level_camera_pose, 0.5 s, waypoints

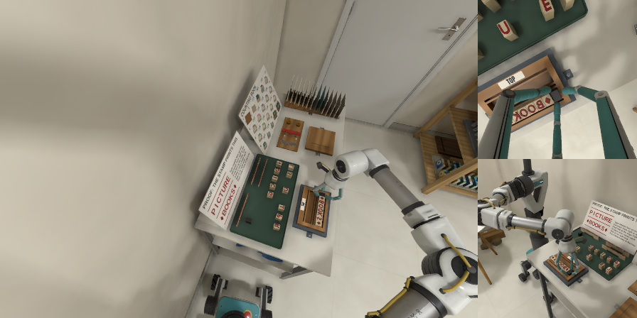R 385 885 382, 3 100 6, 97 -4 23, 30, tips 0 -22 199, 16 9 198, -21 12 200. Camera 936, 0 84 54, 100 1 0
R596721346503600506597496523030t500500500i500500500m500500500

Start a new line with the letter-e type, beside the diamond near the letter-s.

R590715351502600503594500465033t500499500i503502501m501500500
